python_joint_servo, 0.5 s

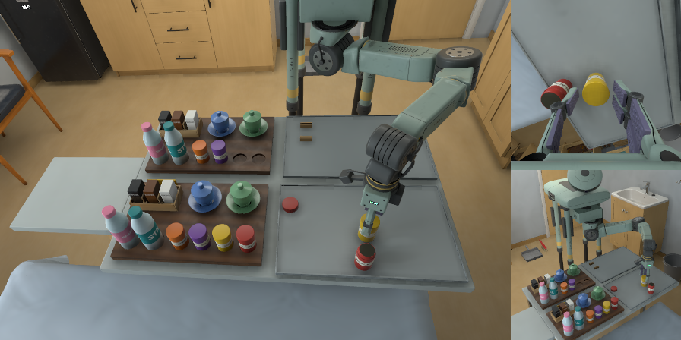R joints -62 101 83 96 79 96 73, 735 120 87, 0 1 -100, -95 30 0, 57. Torso joints 603. Base. Camera 1206 -3 804, -63 -19 -76, -18 98 -10
arm.servo_j([-1.085, 1.759, 1.456, 1.677, 1.376, 1.667, 1.267])
arm.gripper.move(0.057)
torso.move(0.603)
base.move(0.000, 0.000, 0.000)

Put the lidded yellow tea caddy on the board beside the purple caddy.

arm.servo_j([-1.085, 1.753, 1.462, 1.680, 1.381, 1.661, 1.266])
arm.gripper.move(0.028)
